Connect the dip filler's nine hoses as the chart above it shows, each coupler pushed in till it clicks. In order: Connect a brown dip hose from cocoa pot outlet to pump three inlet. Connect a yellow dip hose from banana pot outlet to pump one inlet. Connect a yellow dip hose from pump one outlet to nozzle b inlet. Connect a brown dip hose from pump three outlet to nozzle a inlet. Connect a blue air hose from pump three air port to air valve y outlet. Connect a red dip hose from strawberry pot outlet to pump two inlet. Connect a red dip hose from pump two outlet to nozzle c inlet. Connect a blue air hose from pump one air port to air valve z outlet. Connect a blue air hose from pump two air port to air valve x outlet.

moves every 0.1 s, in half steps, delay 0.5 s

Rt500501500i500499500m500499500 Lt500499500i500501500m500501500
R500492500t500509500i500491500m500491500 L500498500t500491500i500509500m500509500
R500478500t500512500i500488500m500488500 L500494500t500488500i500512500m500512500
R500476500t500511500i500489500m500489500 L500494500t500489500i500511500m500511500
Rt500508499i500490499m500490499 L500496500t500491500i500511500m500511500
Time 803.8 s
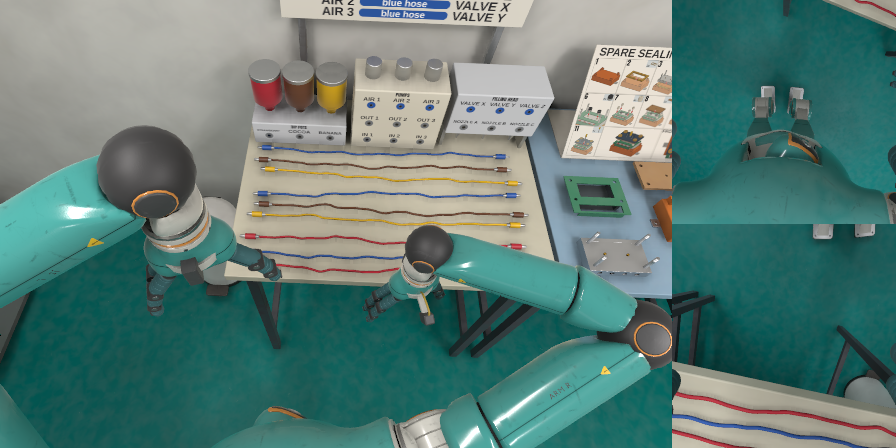C559 R538702327500600501403500475126t500425646i512574647m488574647e606642293 L465627304501600499597499525126t500575645i512426647m488426647e403600274

Rt500507500i500489500m500489500 Lt500493500i500511500m500511500
Rt500506500i500489500m500489500 Lt500494500i500511500m500511500
Rt500506500i500488500m500488500 Lt500494500i500511500m500511500
Rt500507500i500489500m500489500 Lt500494500i500511500m500511500
Rt500508500i500489500m500489500 L502500499499498498500t500493500i500511500m500511500
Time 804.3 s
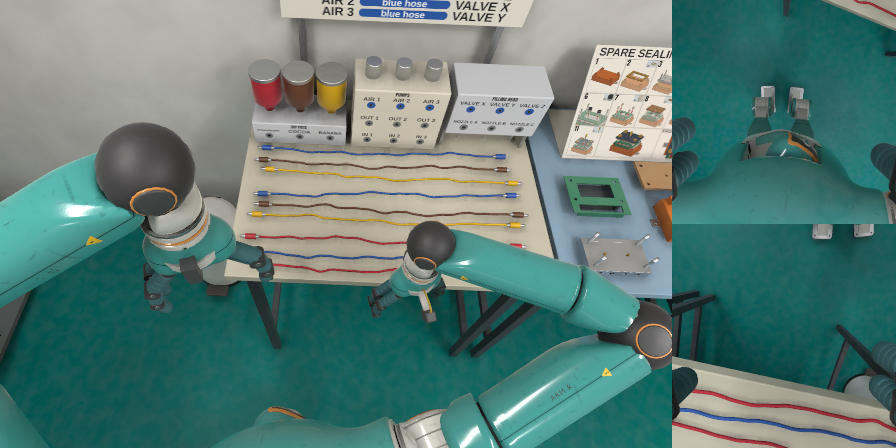C559 R538698326500600501403500474105t500438646i512560647m488560647e606642293 L465627304501600499597499525105t500562646i512440647m488440647e404600274

Rt500508500i500488500m500488500 L506502498499496496500t500492500i500511500m500511500
Rt500508500i500488500m500488500 L511504495499494491500t500491500i500512500m500512500
Rt500509500i500488500m500488500 L514504492496490488500t500491500i500512500m500512500
Rt500509500i500494500m500494500 L519504492493486483500t500491500i500511500m500511500
Rt500509500i500495500m500495500 L525504490490484480500t500491500i500506500m500506500
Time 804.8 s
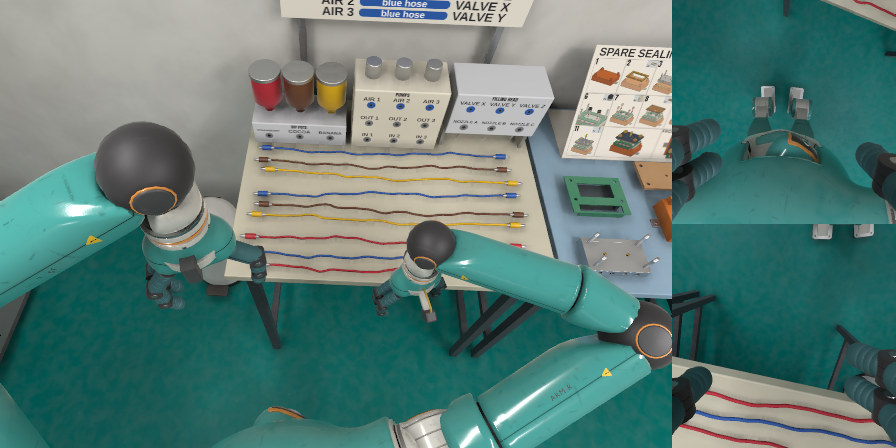C559 R538698326500600501403500475078t500448646i512543647m488543647e606642293 L465626304501600499597499525079t500552646i512456647m488456647e404600274

Rt500512500i500496500m500496500 L528502485488480477500t500489500i500505500m500505500
Rt500512500 L533498481486476473500t500488500
Rt500506499i500493499m500493499 L536496479482472471500t500494499i500506499m500506499
Rt500503500i500499500m500499500 L538492478478468469500i500501500m500501500
Rt500502500 L539486475472466468500t500497500
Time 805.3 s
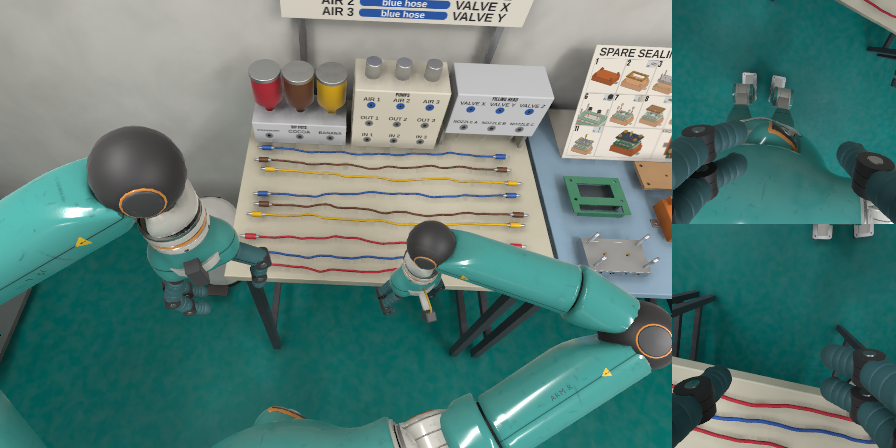C559 R538698326500600501403500475054t500459646i512530647m488530647e606642293 L469627302512599496594490534053t500541646i512471647m488471647e402601274

L541478471466462466500i500498500m500498500
Ri500501500m500501500 L541472471459460463500e465520503
L538464470452458463500t500499500e463522504
L536456474446456465500e463522500
L533446477438454465500e462522495
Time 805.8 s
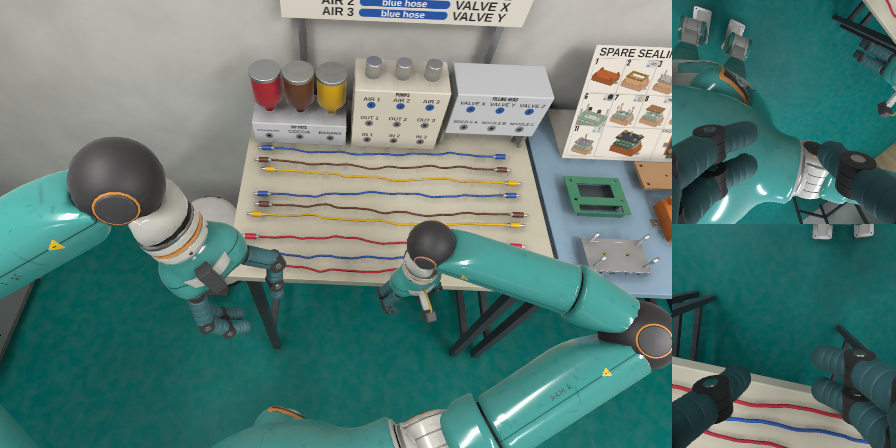C559 R539699326500600501403500475037t500470646i512525647m488525647e606642293 L479626297539591487577475559038t500530645i512476647m488476647e396603274

L526440481430454464500e459524495
L521434488423454464500e457524491
L512432496415456467500e459524490
L503430508408458467500e459526487
L494430519402460467500e458528486
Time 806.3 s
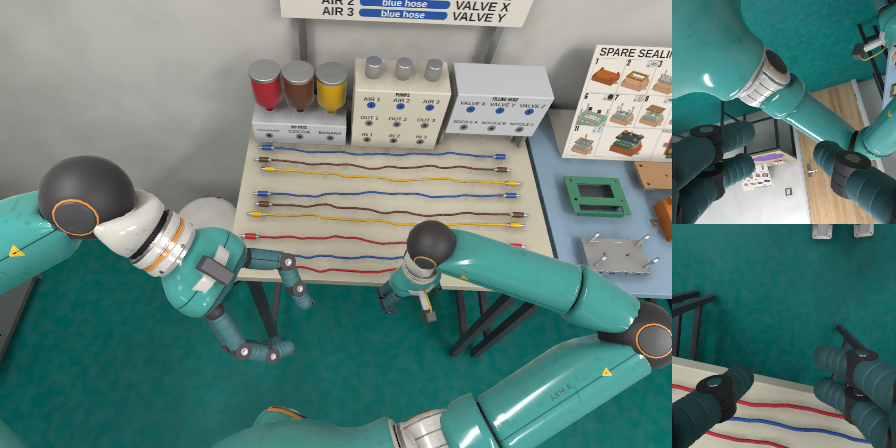C559 R539699326500600501403500475037t500472646i512526647m488526647e606642293 L491614288576561475536493593036t500527646i512474647m488474647e385609273

L485436530398462467500e460530485
L474442543394466465500
L463450561390468460500
L454458584397468456500
L444474611414464456500
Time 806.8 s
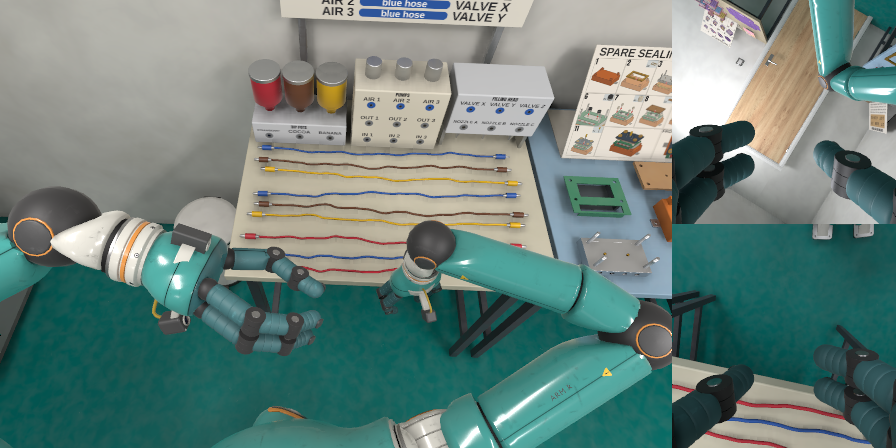C559 R539699326500600501403500474037t500472646i512526647m488526647e606642293 L495596288596518480507554584037t500527646i512474647m488474647e377613271

L438496630432460463500
L434522638439458473500e481534511
L432552632440456481500
L429586624434458490500e483536510
L431610606432462497500e483536507
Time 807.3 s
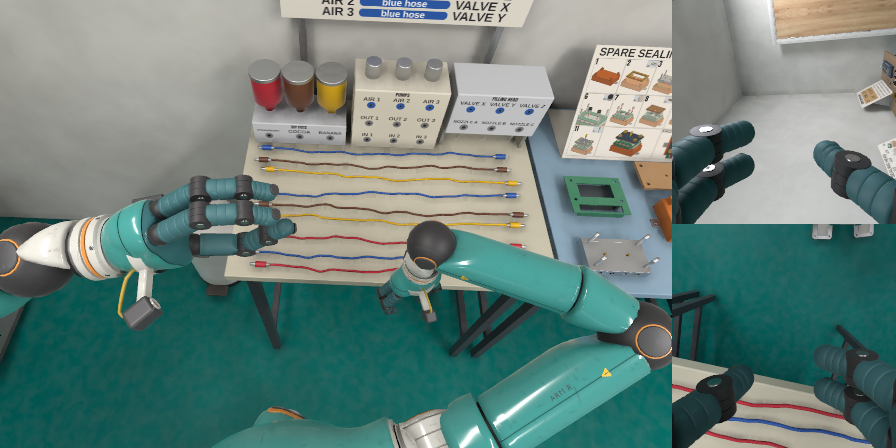C559 R538698326500600501403500475037t500472646i512526647m488526647e606642293 L485582306596477515522597508037t500527646i512474647m488474647e367621266

L438626581432468504500e486534508
L443642558431474510500e486532505
L441654537431478517500e486530500
L421660527435478527500e481528491
L389654527445476537500e478528483
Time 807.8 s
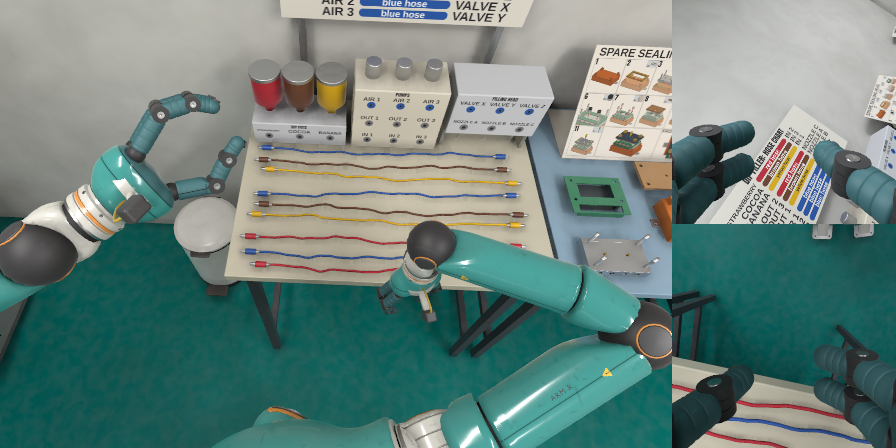C559 R538699327500600501403500474037t500472646i512526647m488526647e606642293 L464599343574488566546581463037t500527646i512474647m488474647e361632269

L359644527454474543500e477528477
L345636517459476546500e479524473
L347624499461480545500e480522472
L356616480459486542500
L366604463457490536500
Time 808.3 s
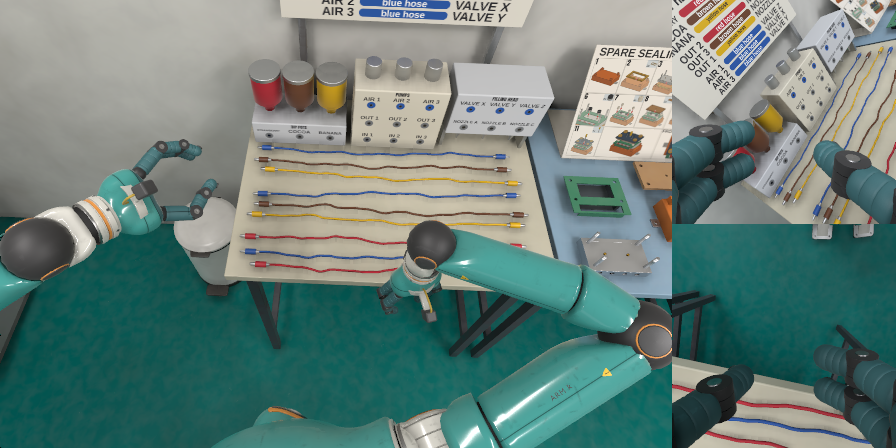C559 R539698327500600501403500475037t500472646i512526647m488526647e606642293 L447637353557537573546559434037t500527646i512474647m488474647e357639268

L377590452456492531500
L390578443458496527500
L405566440460498523500
L417556439462500520500
L428546441466500514500
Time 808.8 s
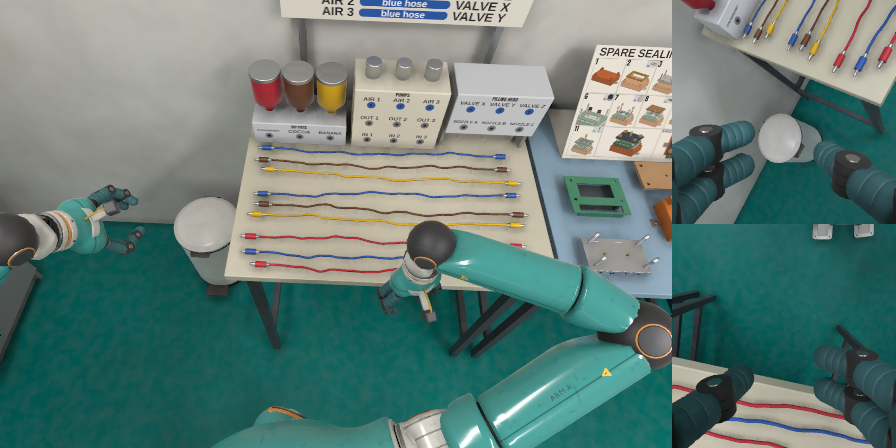C559 R539699326500600501403500475037t500472646i512526647m488526647e606642293 L406673351523579557537547420037t500527646i512474647m488474647e351646261

L439536445469500512500
L451528449473502510500
L461522456477502506500e495512493
L470516465482502506500
L477512475485500503500
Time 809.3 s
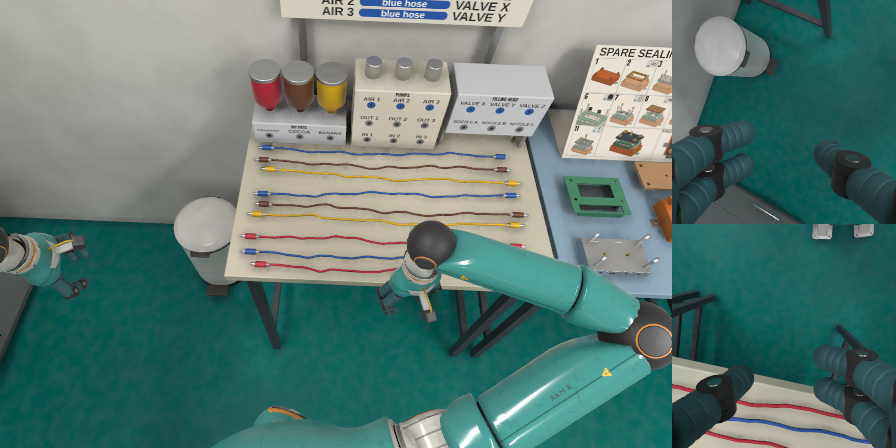C559 R538699326500600501403500475037t500472646i512526647m488526647e606642293 L378693333503598521531519407037t500527646i512474647m488474647e348649252

L487506485491500501500
L494504492
hold
L500500500
hold
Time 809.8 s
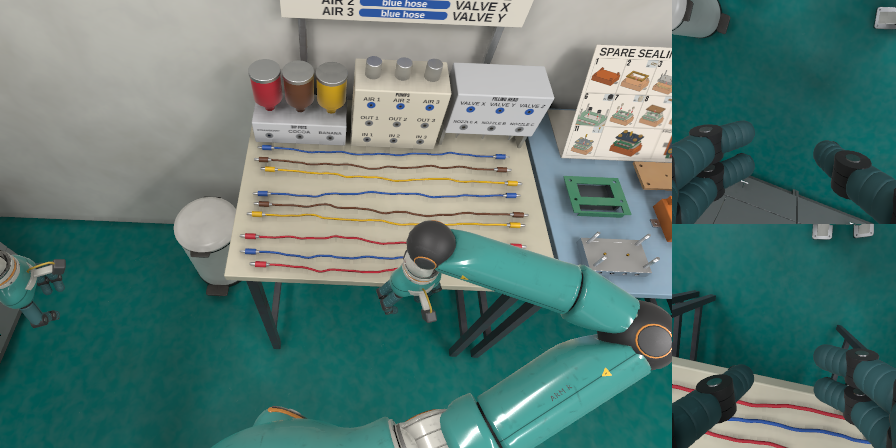C559 R538698326500600501403500475037t500472646i512526647m488526647e606642293 L368698321498600502529502404037t500527646i512474647m488474647e346651250

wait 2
R496500498498500501500
R489500495496500505500
R484502492493500510500
R477502489490500517500
R470500485488500521500
R461498483485502523500
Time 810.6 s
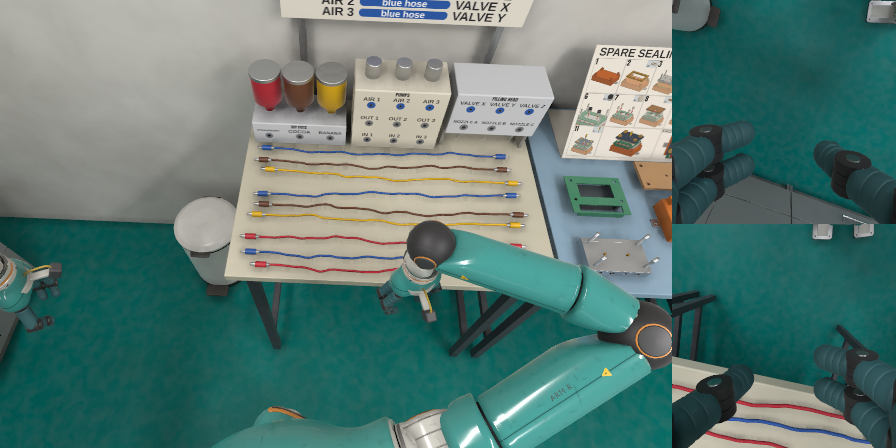C559 R538698326500600501403500475037t500472646i512526647m488526647e605642293 L367699320497600500529501404037t500527646i512474647m488474647e346651249

R453494482483504527500
R447488481482504533500
R444482483481506538500e504508495
R437474488479510542500e505506497
R433464496478514545500e504506499
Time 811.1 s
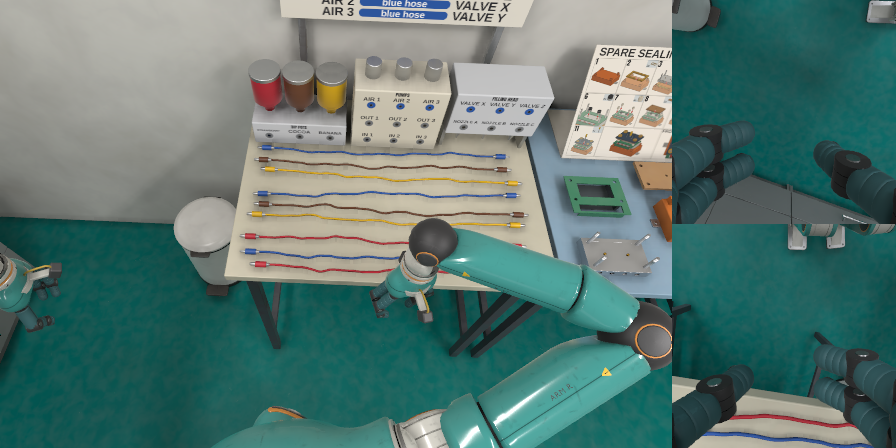C559 R532699323487599492404485475037t500472646i512526647m488526647e606643293 L367698320497600500529501404037t500527646i512474647m488474647e346651249

R434456503478518548500e504512499
R432446514477524551500e507510500
R437438528478528552500e504514502
R444432545478534552500e504516502
R452428564477540553500e506514501
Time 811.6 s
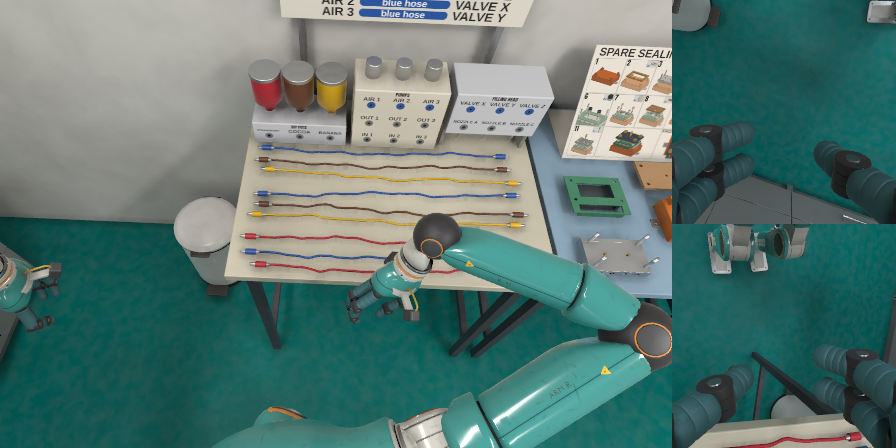C559 R516694319455586477414451487037t500472646i512526647m488526647e606643293 L367699320497600500529501404037t500527646i512474647m488474647e346651249

R464430580476546552500e504514502
R479434598475550547500e505514504
R495440614473556544500e503516505
R506450621471558543500e510524510
R512460620473558541500e507534517
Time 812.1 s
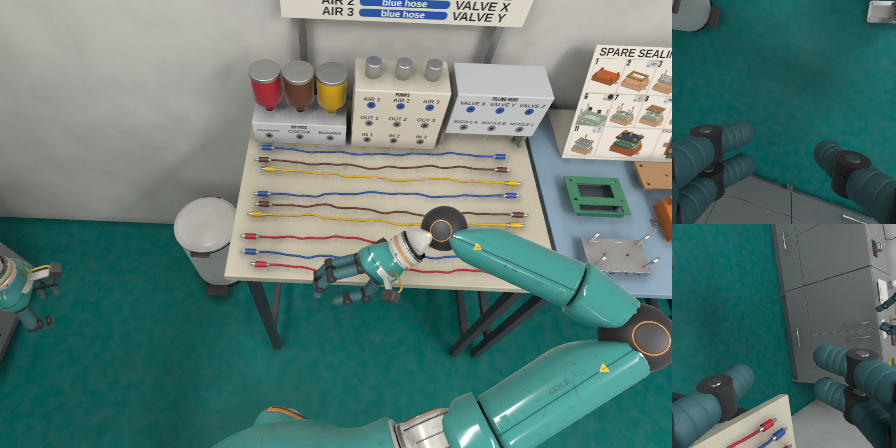C559 R498677326416550480446418519037t500472646i512526647m488526647e607645293 L367698320497600500529501404037t500527646i512474647m488474647e346650249

R513468628467564543500e504546529
R517496633458568537500e499560540
R512540607452554522500
R505564580450544509500e491550539
R495586555444536498500e483550544
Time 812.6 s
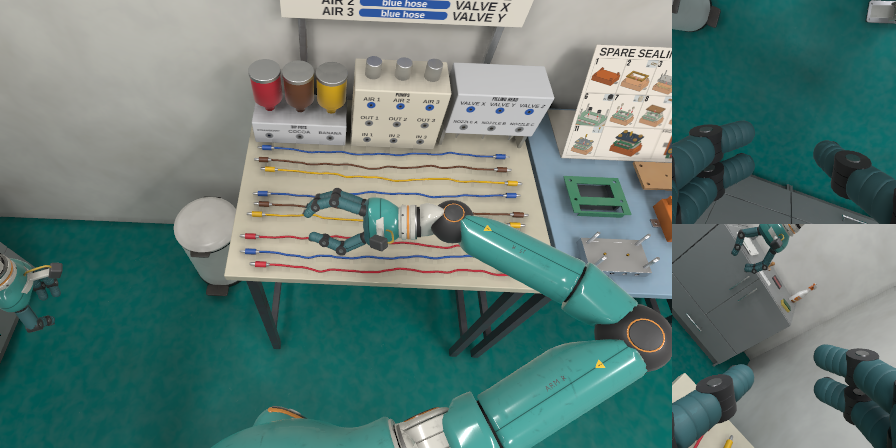C559 R495662350402516511492414550037t500472646i512526647m488526647e608648294 L367699320497600500529501404037t500527646i512474647m488474647e346651249

R484606526440524489500e478544545
R477610502442512480500e475538545
R475606489447504474500e471528545 Le500502503
R473582480456494470500e465510544
R473560470462484468500e464498543
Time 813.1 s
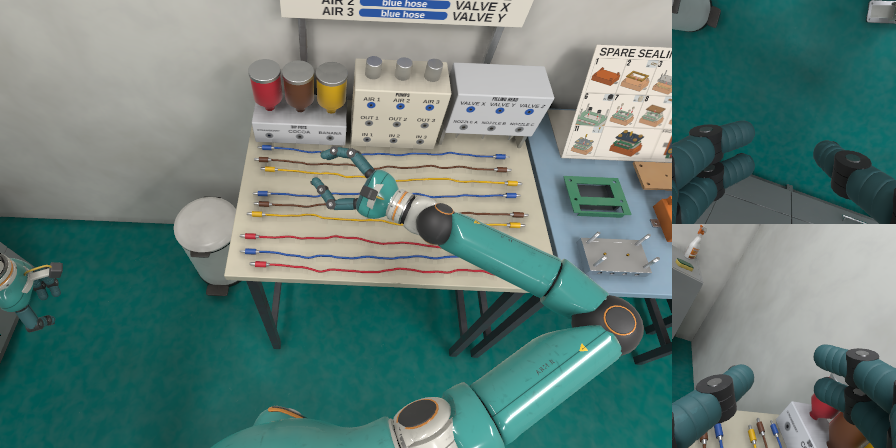C559 R499664380417506556542440568037t500472646i512527647m488527647e607660303 L367699320497600500529501404037t500527646i512474647m488474647e346651249

R480564462466478463500e461492542
R502546472477476455500e464480536
R527532483488478449500e468472528
R542526490491480450500e473472521
R547514491493480453500e480476517
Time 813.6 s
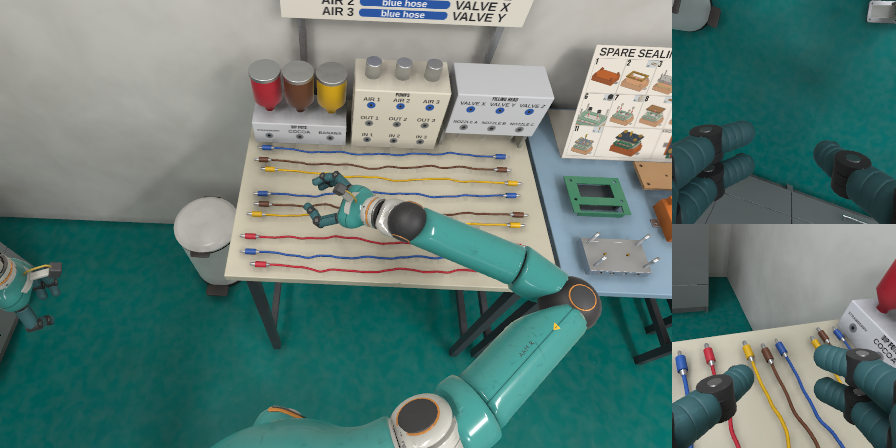C559 R492694380429551548539472588037t500472646i512527647m488527647e598669317 L367698320497600501529501404037t500527646i512474647m488474647e346651249

R549504490493480456500e479472515
R550502487491480457500e480476514
R545486487492482461500e483472510
R544492486490482465500e481478511
R540484487491484470500e481472508
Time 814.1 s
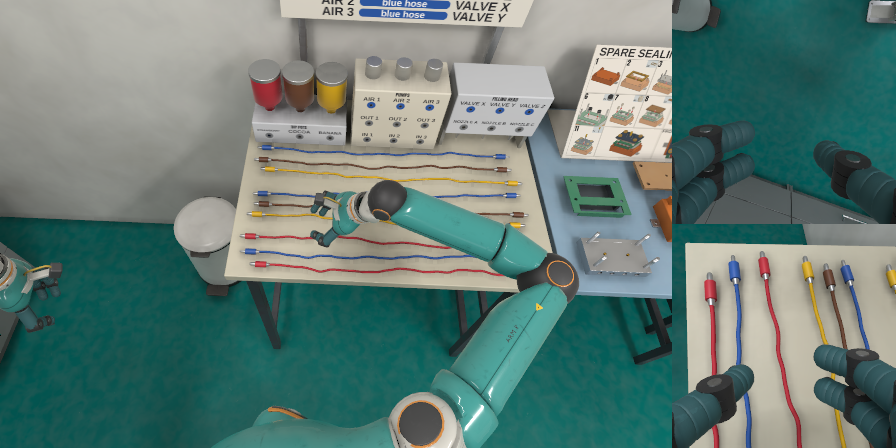C559 R496705374448581526513477596037t500472646i512527647m488527647e592664323 L367699320497600500529501404037t500527646i512474647m488474647e346651249

R540486487489486471500e486480508
R535482487490486475500e487480507
R528486487492488479500e489486505
R522482489494490485500e492484503
R519488492493492487500e495488503
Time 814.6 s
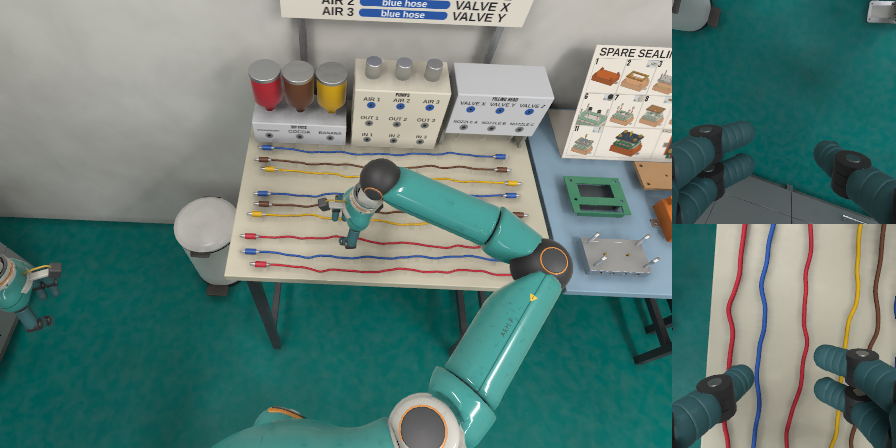C559 R509704370477596513487483598037t500472646i512527647m488527647e587657326 L367698320497600501529501404037t500527646i512474647m488474647e346651249

R514490495496496491500e494492502
R509494496497498492500e497496502
Re497496500 Le500502500
hold
hold
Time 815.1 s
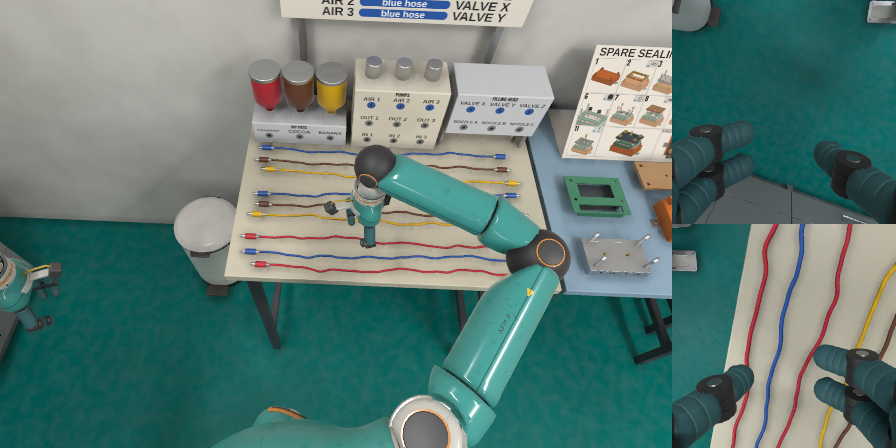C559 R518700366497600504473495596037t500472646i512527647m488527647e584652327 L367698320497600500529501404037t500527646i512474647m488474647e346651249

hold
R500500500
B501499500
B503496498
B506492496
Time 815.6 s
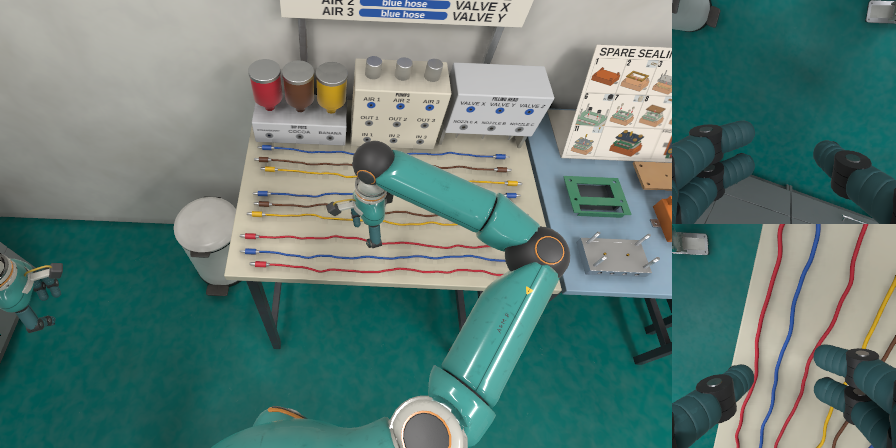C559 R521699365503600501471499596037t500472646i512527647m488527647e583650327 L367699320497600500529501404037t500527646i512474647m488474647e346651249

B509488493
B512484491
B514479490
B517476488
B519473486
